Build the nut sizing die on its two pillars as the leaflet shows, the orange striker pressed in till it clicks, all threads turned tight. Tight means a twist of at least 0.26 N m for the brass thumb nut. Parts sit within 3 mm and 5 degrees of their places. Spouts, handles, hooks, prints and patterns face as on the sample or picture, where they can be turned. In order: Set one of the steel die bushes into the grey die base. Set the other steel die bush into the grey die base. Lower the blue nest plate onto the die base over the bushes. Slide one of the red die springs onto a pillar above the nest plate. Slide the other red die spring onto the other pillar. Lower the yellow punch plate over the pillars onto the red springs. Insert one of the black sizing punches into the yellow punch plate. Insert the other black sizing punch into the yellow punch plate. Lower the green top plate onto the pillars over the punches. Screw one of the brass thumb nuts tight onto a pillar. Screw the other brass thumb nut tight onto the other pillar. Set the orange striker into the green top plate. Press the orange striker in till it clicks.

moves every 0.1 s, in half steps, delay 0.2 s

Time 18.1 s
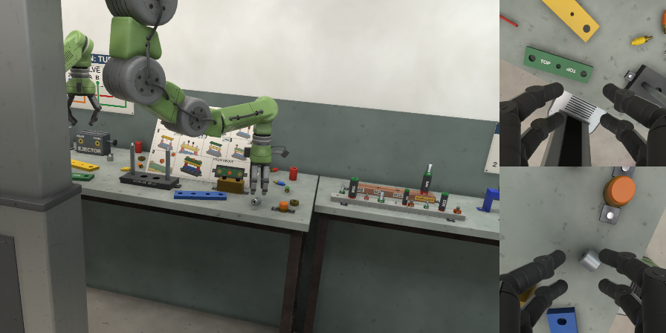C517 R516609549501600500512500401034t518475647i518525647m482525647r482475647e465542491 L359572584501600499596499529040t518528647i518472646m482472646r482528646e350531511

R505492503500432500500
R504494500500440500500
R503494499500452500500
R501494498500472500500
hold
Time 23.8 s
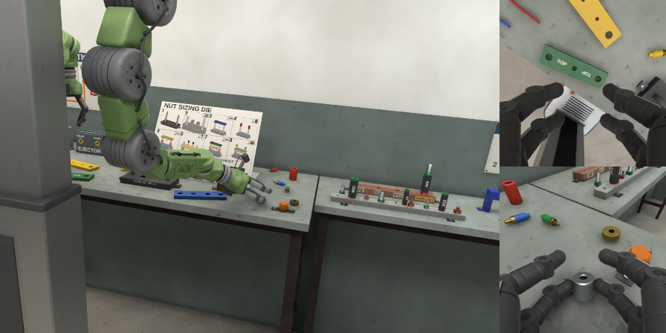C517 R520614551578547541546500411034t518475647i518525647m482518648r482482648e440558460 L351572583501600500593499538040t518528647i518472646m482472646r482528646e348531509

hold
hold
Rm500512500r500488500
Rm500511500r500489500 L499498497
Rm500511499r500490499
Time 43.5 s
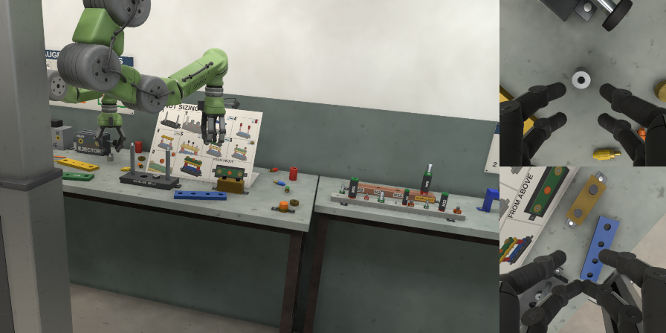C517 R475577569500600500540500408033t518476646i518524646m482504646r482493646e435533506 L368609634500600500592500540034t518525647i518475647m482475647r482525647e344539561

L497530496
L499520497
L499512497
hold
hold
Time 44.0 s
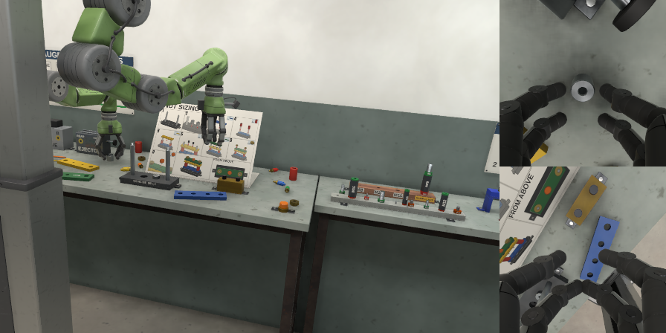C517 R475577569500600500540500408033t518476646i518524646m482504646r482493646e435533506 L367616634500600500591500540034t518525647i518475647m482475647r482525647e344540562

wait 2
Lt500497500i500503500m500503500r500497500
Lt500495500i500505500m500505500r500495500
Lt500495500i500505500m500505500r500495500
Lt500495500i500505500m500505500r500495500
Lt500495500i500505500m500505500r500495500
Lt500499500i500505500m500505500r500495500
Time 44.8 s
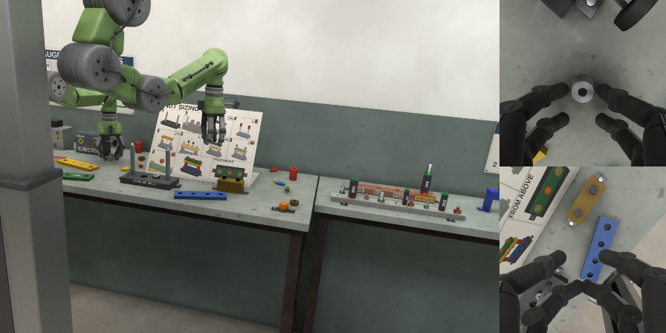C517 R475577569500600500540500408033t518476646i518524646m482504646r482493646e435533506 L367617635500600500592500540026t518521647i518478647m482478647r482522647e344540562

Li500500499m500505500r500495500
Li500500499m500505500r500495500
Lm500505500r500495500
Lm500505500r500495500
Lm500505500r500495500
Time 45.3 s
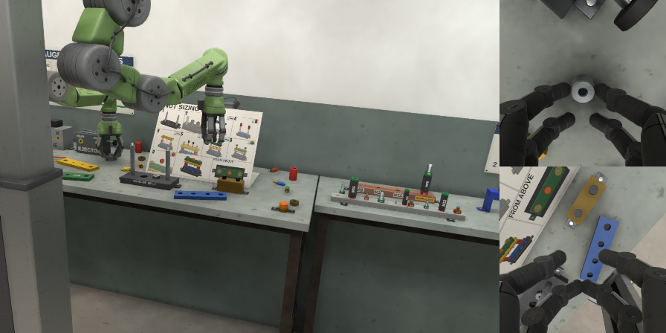C517 R475577569500600500540500408033t518476646i518524646m482504646r482493646e435533506 L367617634500600500592500540024t518520647i518479647m482486647r482514647e344540562

Lm500505500r500495500
Lm500506500r500494500
L501496498t500499500m500503500r500497500
L502486496t500495498i500506498m500505497r500495497
L507474490t500493498i500509498m500507496r500493496
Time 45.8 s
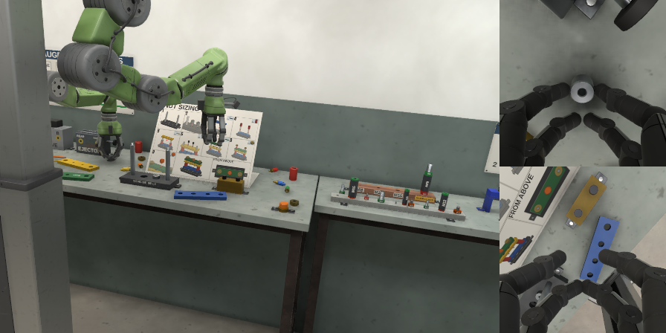C517 R475577569500600500540500408033t518476646i518524646m482504646r482493646e435533506 L367617634500600500591500540024t518519647i518479647m482492647r482508647e344540562

L522460471t500495498i500507498m500505497r500495497
L541450449t500496499i500505498m500506497r500494497
L553438433t500497499i500505499m500508497r500492497
L550444440t500499502i500501502m500502501r500498501
L528468465t500499502
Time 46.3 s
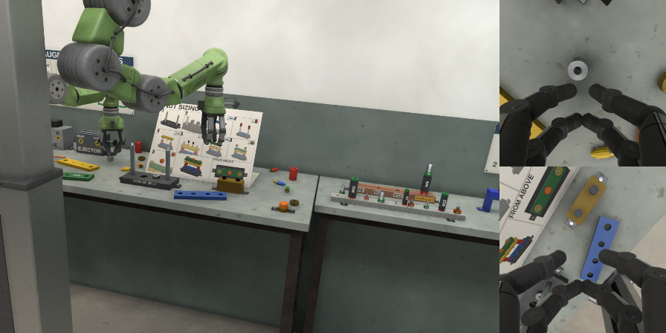C517 R475577569500600500540500408033t518476646i518524646m482504646r482493646e435533506 L372609629500600500592499540011t518513645i518486645m482494646r482506646e345541557

Lt500499502i500501502
Lt500496500i500503500
L497500501500500500500t500499500i500502500m500497499r500503499
L489498508500498500500t500506500i500495500m500491499r500509499
L478498520500494500500t500512500i500489500m500485499r500515499
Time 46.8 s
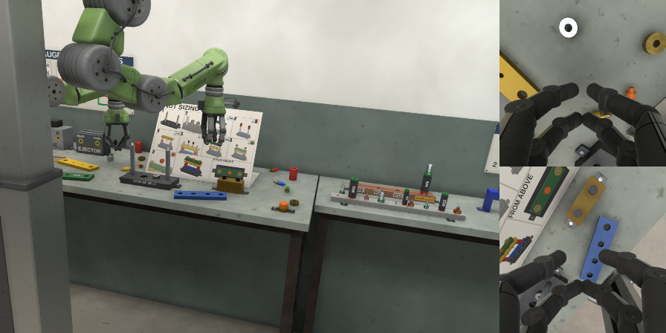C517 R475577569500600500540500408033t518476646i518524646m482504646r482493646e435533506 L379602622500600500591500540006t518510647i518489646m482493648r482507648e346542551

L462502541500490500500t500514500i500486500m500484500r500516500
L449510559500488500500
L453520554500492500500
L467526537500496500500
L483520516
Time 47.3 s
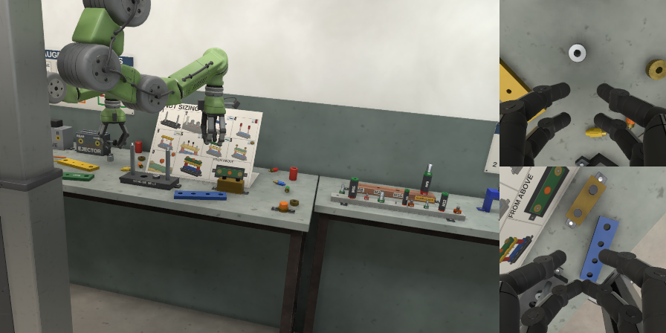C517 R475577568500600500540500408033t518476646i518524646m482504646r482493646e435533506 L372603630500600500589500546030t518523647i518477646m482478647r482522647e345540557

hold
hold
L500498496
hold
hold
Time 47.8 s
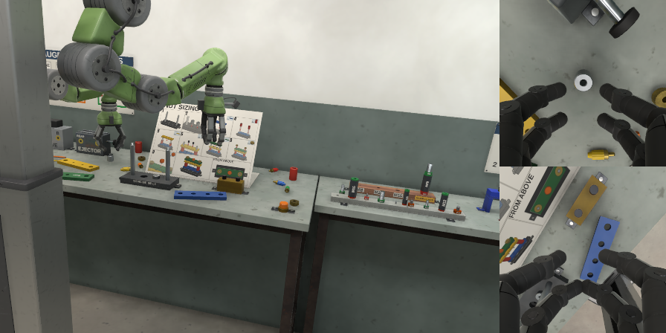C517 R475577569500600500540500408033t518476646i518524646m482504646r482493646e434533506 L367607635500600500588500547034t518525647i518475646m482475647r482525647e344539561

L501514498
L503526495
L501534494
L500534496
L499528497
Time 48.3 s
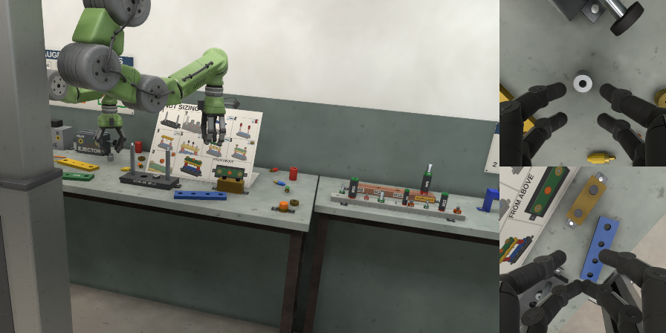C517 R475577569500600500540500408033t518476646i518524646m482504646r482493646e435533506 L368610635500600500588500547034t518525647i518475646m482475647r482525647e344539562

L498520499
hold
L498502499
hold
hold
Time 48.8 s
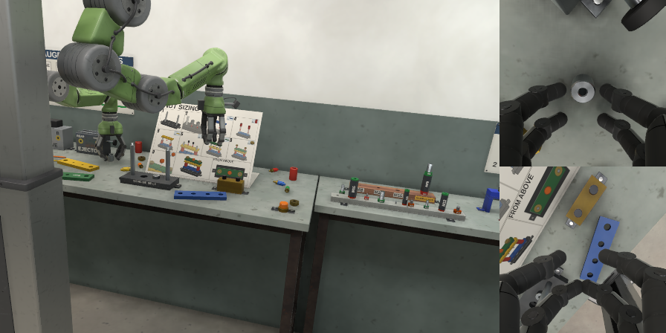C517 R475577569500600500540500408033t518476646i518524646m482504646r482493646e435533506 L368617634500600499588500547034t518525647i518475646m482475647r482525647e344540562

Lt500497500i500502500m500503500r500497500
Lt500495500i500505500m500506500r500494500
Lt500495500
Lt500495500i500505500m500506500r500494500
Lt500495500i500505500m500506500r500494500
Lt500495500i500501500m500506500r500494500
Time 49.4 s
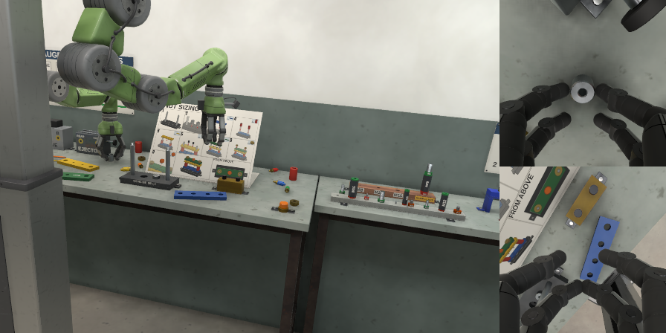C517 R475577569500600500540500408033t518476646i518524646m482504646r482493646e435533506 L368617634500600500588500547025t518520647i518479646m482480647r482520647e344540562

L499498497500498500500t500500499i500499500m500506500r500494500
Lm500506500r500494500
Lm500506500r500494500
Li500501500m500506500r500494500
Lt500501501m500506500r500494500
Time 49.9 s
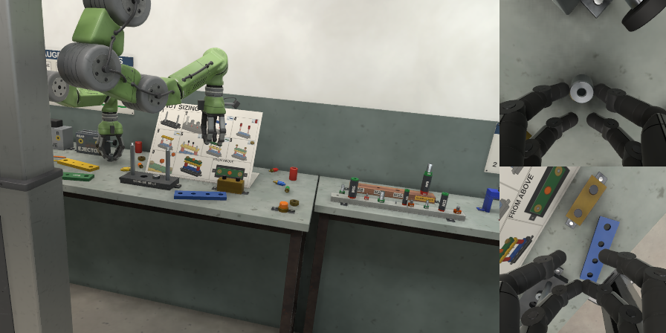C517 R475577569500600500540500408033t518476646i518524646m482504646r482493646e435533506 L368617634500600500588500548025t518519646i518478647m482488647r482512647e344540562

Lt500499500i500504499m500503498r500497498
Lt500494498i500510497m500508496r500492496
Lt500490497i500515495m500512493r500488493
L498498499501502498500t500490496i500515494m500513493r500487493
Lt500490497m500513494r500487494
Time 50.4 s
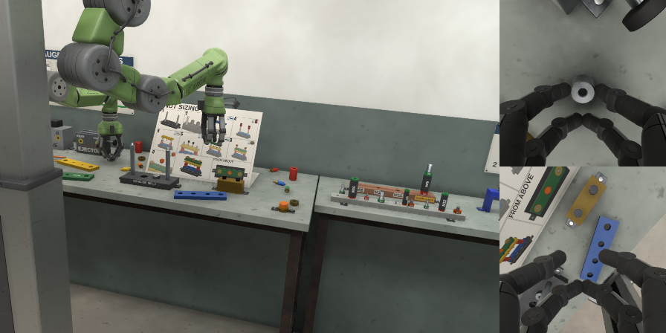C517 R475577569500600500540500408033t518476646i518524646m482504646r482493646e435533506 L368617634500600500588500548022t518519646i518481646m482494646r482506646e344540562

L502488496
L508474489i500514495
L524458472t500490496
L541446452
L558436438
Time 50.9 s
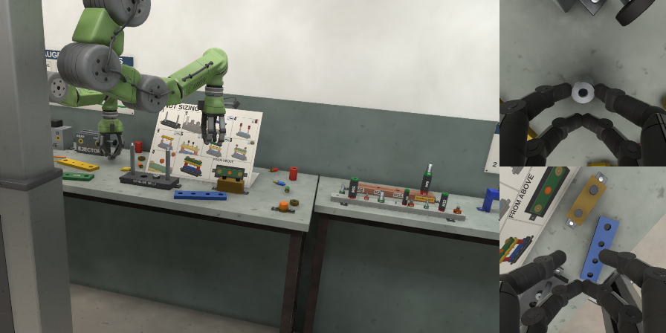C517 R475577569500600500540500408033t518476646i518524646m482504646r482493646e435533506 L369613633501600500588499547020t518518646i518482646m482494645r482506645e344540561

L564430430499500502500
L569428426
L571428427
L571428427
L570430424
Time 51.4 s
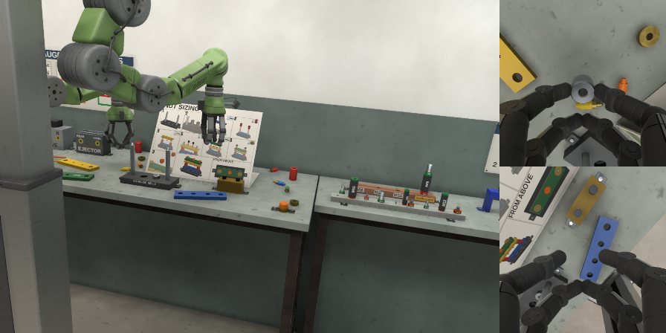C517 R475577569500600500540500408033t518476646i518524646m482504646r482493646e435533506 L385597617500600501588500547020t518518646i518481646m482494646r482506646e347542550

L570434419
L571438418498498499500
L571448413
L570460410
L562482417
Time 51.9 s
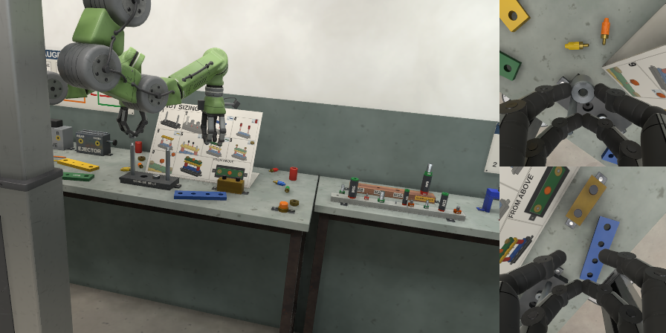C517 R475577569500600500540500408033t518476646i518524646m482504646r482493646e435533506 L403580597500600501588499548020t518518646i518481646m482494646r482506646e353538541

L549506429
L531544451
L515576472498498499500
L505598487
L501600494
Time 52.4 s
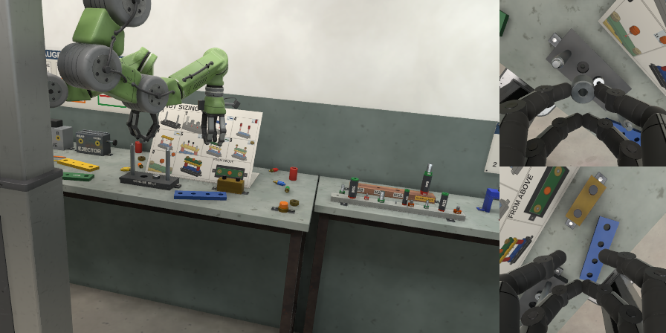C517 R475577568500600500540500408033t518476646i518524646m482504646r482493646e435533506 L416583579500600500588500548020t518518646i518481646m482494646r482506646e357539534

L499584497
L498558499
L498528499
L498508499
hold
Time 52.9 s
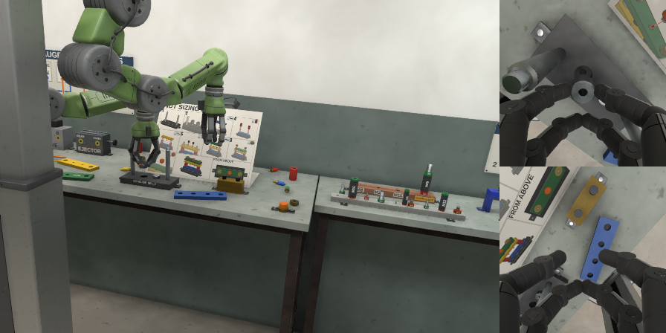C517 R475577569500600500540500408033t518476646i518524646m482504646r482493646e435533506 L417603578500600499587500549020t518518646i518481646m482494646r482506646e356548532

hold
L495514502
L496530503
L497534501
L497528501
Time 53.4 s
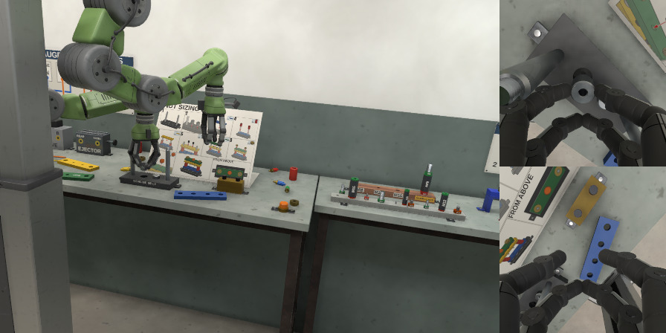C517 R475577569500600500540500408033t518476646i518524646m482504646r482493646e435533506 L417606578500600500587500549020t518518646i518481646m482494646r482506646e355549532

L496520498
L496514498
L498512499
L498510499
L498506499
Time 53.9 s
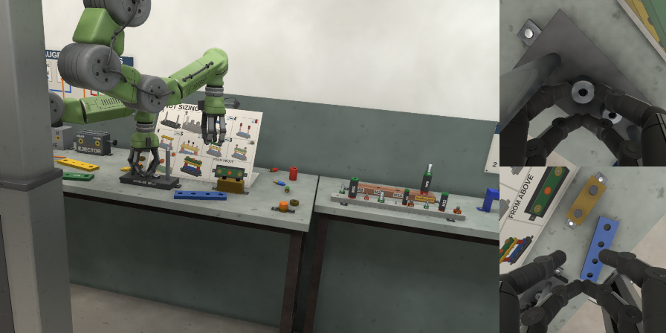C517 R475577569500600500540500408033t518476646i518524646m482504646r482493646e435533506 L417613579500600500587500549020t518518646i518481646m482494646r482506646e355550532

hold
hold
hold
Lt500506500i500497500
Lt500505499i500497499
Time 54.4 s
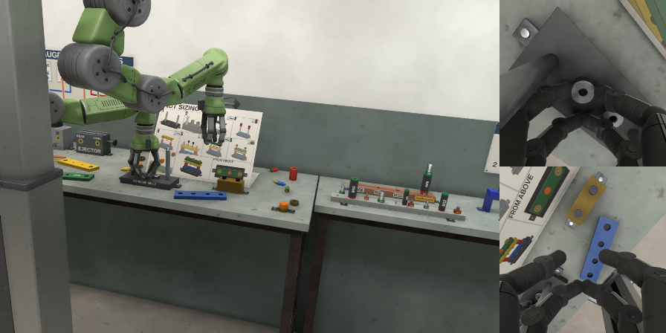C517 R475577569500600500540500408033t518476646i518524646m482504646r482493646e435533506 L417614579500600500587500549020t518518646i518481646m482494646r482506646e355551532

hold
Lt500504500i500497500m500513494r500487494
Lt500501501i500497501
Lt500501501i500497501
L496500498i500498501
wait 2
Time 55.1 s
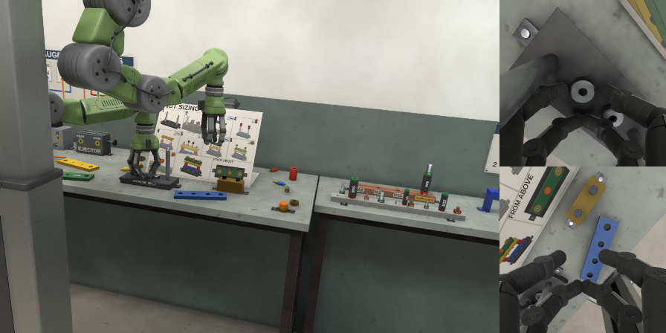C517 R475577569500600500540500408033t518476646i518524646m482504646r482493646e435533506 L417614579500600500587500549032t518524646i518476646m482494646r482506646e355551532

hold
R495518488500510500500m500520501r500482501 L498480499
R493540478500520500500t500494501i500506500m500527501r500476501 L498458499
R492572464500528500500t500488500i500511500m500531501r500471501 L497428501
R490594454500532500500t500487500i500512500m500523500r500478500 L495404502
R488606451501532498500i500509500m500512500r500488500 L488388505
R488604455501528498500 L483382511
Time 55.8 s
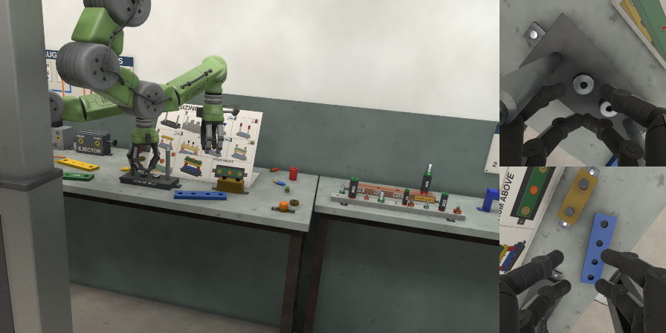C517 R475585565500600500529500404042t518471647i518529647m482526647r482474647e433538502 L417606579501600500587500549033t518524646i518476646m482494646r482506646e355549532

R490584468501518498500t500499500 L473390522
R494558481 L459402535
R498530492500502500500 L442434551
L429464562
L418488570
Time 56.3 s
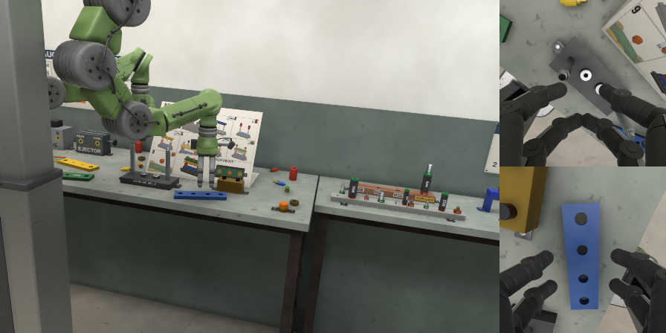C517 R473608555500600500509500400059t518462646i518537647m482538647r482462647e427548494 L411578583501600500587499549033t518524646i518476646m482494646r482506646e355539535

L411498575
R496498498 L407506577
L409506578502500501500
L413506574
L419508568
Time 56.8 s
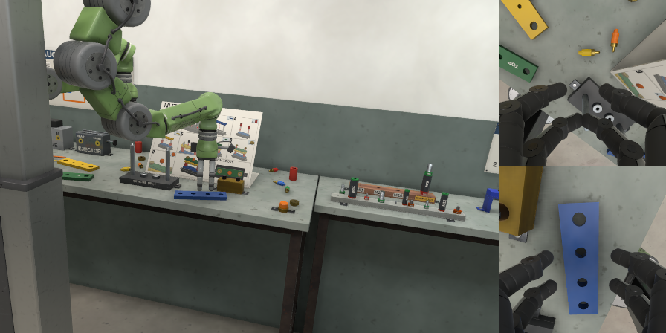C517 R473610555500600500509500400059t518462646i518537647m482538647r482462647e427549493 L391575602501600499587500549033t518524646i518476646m482494646r482506646e348535542

L436506552
L456504536
L477500517
hold
hold
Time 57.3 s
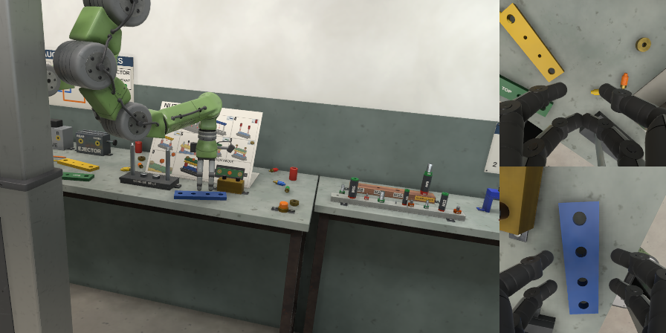C517 R472610555500600500509500400059t518462646i518537647m482538647r482462647e427549493 L373576618501600500587500549033t518524646i518476646m482494646r482506646e343534549

hold
hold
hold
R497512501500498500500t500502500i500497500m500497499r500503499
R497528501t500507499i500489498m500489498r500511498
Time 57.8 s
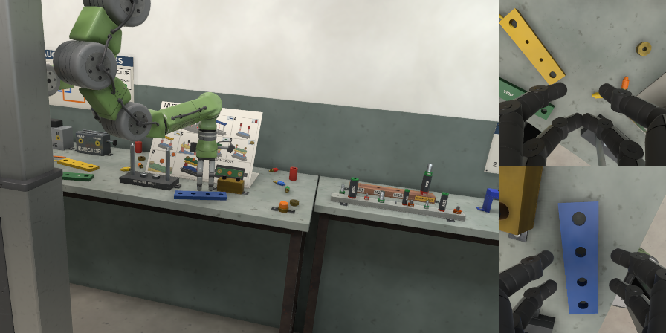C517 R472610555500600500509500400059t518462646i518537647m482538647r482462647e427549493 L372576619500600500587500549033t518524646i518476646m482494646r482506646e343534550

R497536501t500502500i500496500m500496500r500504500
R498536499i500501500m500501500r500499500
R498528499m500505501r500495501
R498520499
R498510499
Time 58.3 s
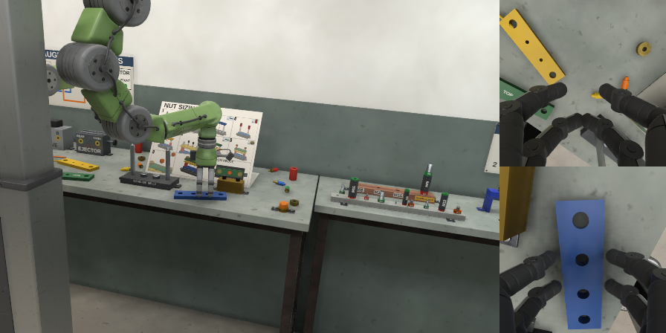C517 R472617556499600499510499400052t518465646i518533646m482533646r482467646e427551494 L372576619500600500587500549033t518524646i518476646m482494646r482506646e343534550

hold
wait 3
Rt500505500i500495500m500495500r500505500
R501500498501498498500
Rm500495500r500505500
Rt500505500i500495500m500495500r500505500
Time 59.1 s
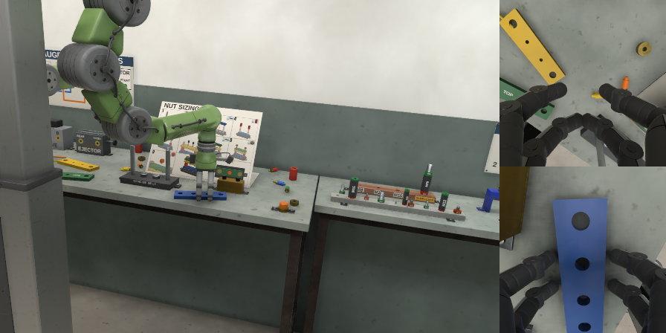C517 R472619556500600500510500400053t518465646i518535646m482535647r482465647e427551494 L372576619500600500587500549033t518524646i518476646m482494646r482506646e343534550

Rt500504499i500494499m500494499r500506499
Rt500511497i500484496m500484496r500516496
Rt500517495i500475492m500475492r500525492
Rt500518494i500473491m500474491r500526491
Ri500474492
R498496499t500517495m500475492r500525492
R498482499
R498464499
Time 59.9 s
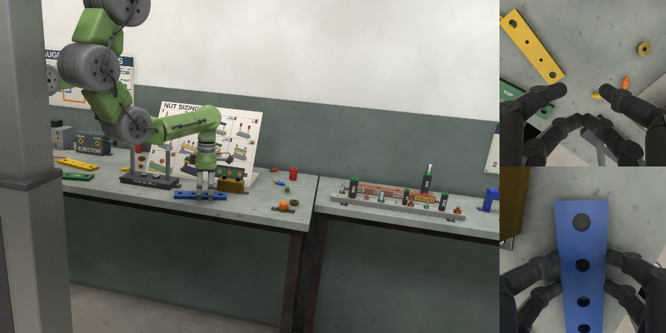C517 R472620556500600500511500401042t518471646i518529646m482529646r482471646e427552493 L372576619500600500587500549033t518524646i518476646m482494646r482506646e343534550

R497434501e502496501 Le497476496
R495408502
R494386508
R486380513499502502500
R476380528499506502500
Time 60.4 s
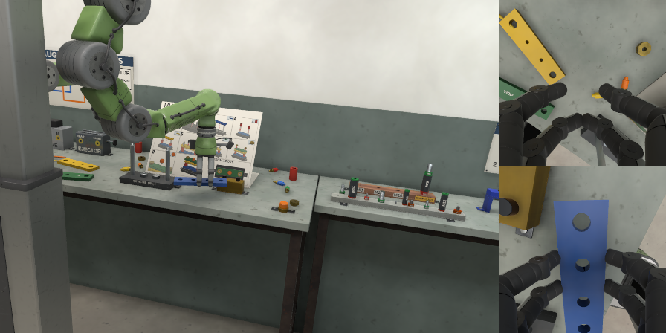C517 R472605556501600500511500401042t518471646i518529646m482529646r482471646e427550493 L372577619500600500587500549033t518524646i518476646m482494646r482506646e343531549

R464392542499512502500
R450420560499516502500
R433450571499520502500
R414472572500522500500
R400480565500522500500
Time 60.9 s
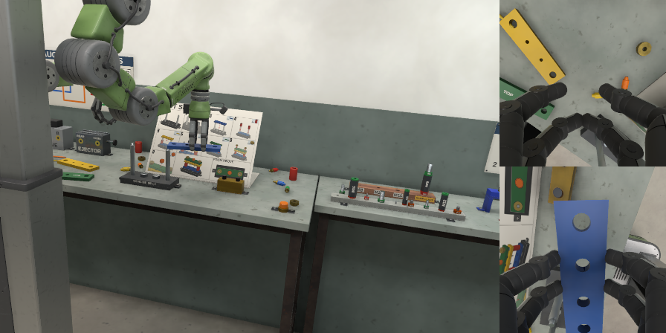C517 R463579567500600500501500400042t518471646i518529646m482529646r482471646e430540500 L372576619500600500587500549033t518524646i518476646m482494646r482506646e343531549

R386484544502522501500
R380486525502520501500
R384500509502518501500
R400514501501514503500
R433530498
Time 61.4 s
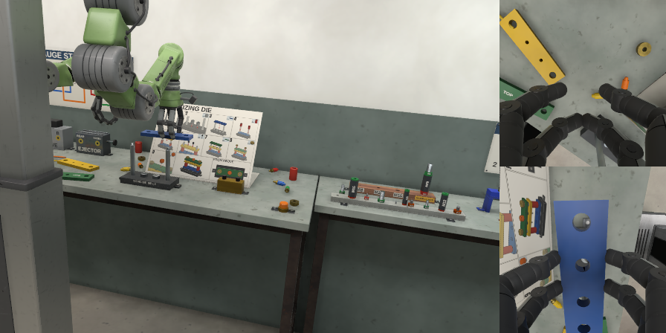C517 R436575580501600500482500402042t518471646i518529646m482529646r482471646e427539508 L372577619500600500587500549033t518524646i518476646m482494646r482506646e343531549

R469536499
R489526499
hold
R501498498
hold
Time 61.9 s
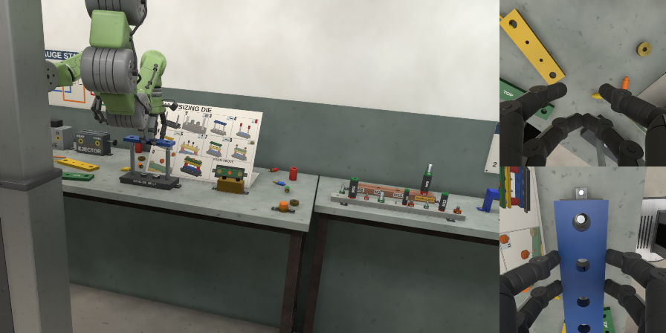C517 R423582580500600500478500402042t518471646i518529646m482529646r482471646e424545507 L372577619500600500587500549033t518524646i518476646m482494646r482506646e343531549

hold
R499498497
hold
R499498497
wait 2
R499506497
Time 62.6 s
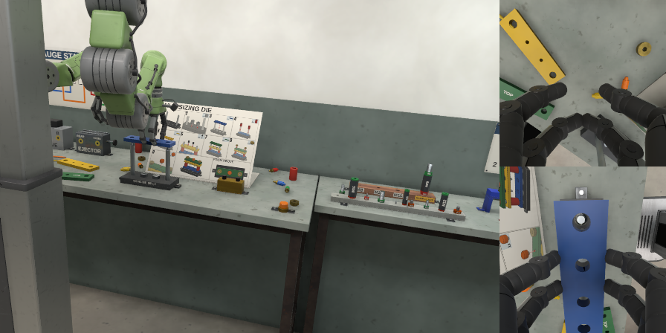C517 R424582580500600500478500402042t518471646i518529646m482529646r482471646e424545507 L372577619500600500587500549033t518524646i518476646m482494646r482506646e343531549

R499514497
R498516499
R500514500e498504499
R499514497e499502497
R499512497e500502496
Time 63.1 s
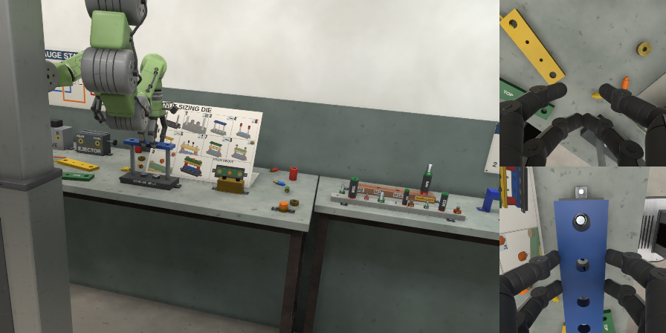C517 R423585580500600500478500402042t518471646i518529646m482529646r482471646e424547507 L372577619500600500587500549033t518524646i518476646m482494646r482506646e343531549

R499506497
R499502497
hold
hold
R499516497
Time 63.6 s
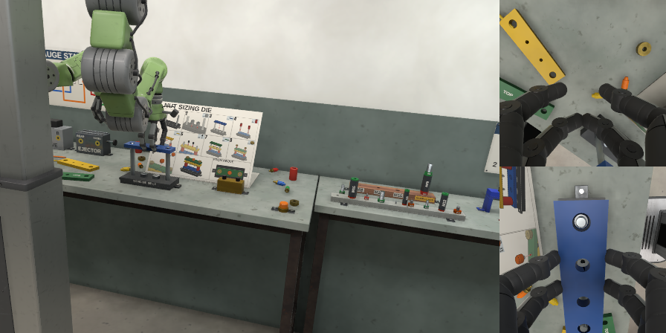C517 R424588580500600500478500402042t518471646i518529646m482529646r482471646e424547506 L372577619500600500587500549033t518524646i518476646m482494646r482506646e343531549

R499538497
R499560497
R498570499
R498572499
R499568497
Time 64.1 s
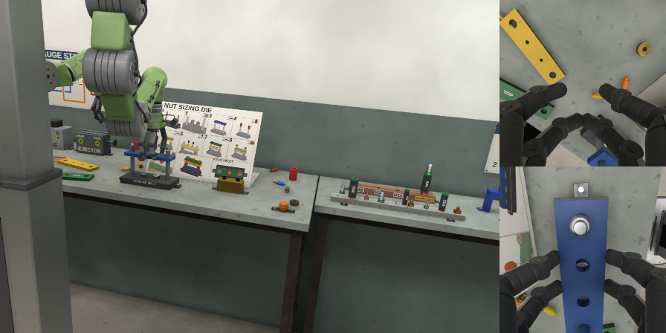C517 R424597580500600499478500402042t518471646i518529646m482529646r482471646e424550505 L372577619500600500587500549033t518524646i518476646m482494646r482506646e343531549

R499550497
R499530497
R499512497
hold
hold
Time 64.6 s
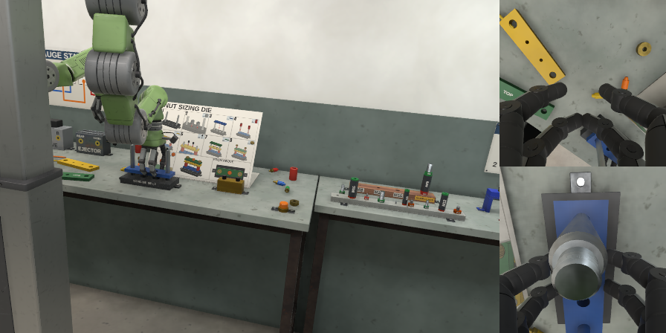C517 R424611580500600500478500402042t518471646i518529646m482529646r482471646e424555503 L372577619500600500587500549033t518524646i518476646m482494646r482506646e343531549

hold
R498498499t500509498i500487497m500487497r500513497 L478498495500498500500
Rt500501500i500499500m500499500r500501500 L452498493500494500500
Rt500499500i500501500m500501500r500499500 L420500489500492500500
R499494497t500498500i500501500m500501500r500499500 L394500487500492500500
R499478497t500498500i500502500m500502500r500498500 L377500485500492500500
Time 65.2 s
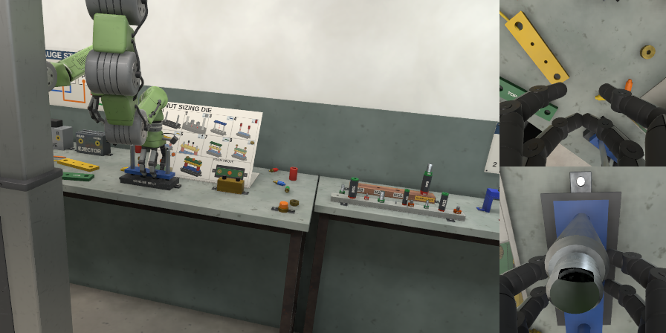C517 R424611580500600500478500402043t518470646i518530646m482530646r482470646e424555503 L367576618500600500586500551033t518524646i518476646m482494646r482506646e341531547

R501456498t500498500i500502500m500502500r500498500 L371498484499490502500
R506424501t500496500i500505500m500505500r500495500 L371498484499488502500
R513398505t500496500r500496500 L371500484499488502500
R514386507 L371500484499490502500
R514388507 L372498484501490503500
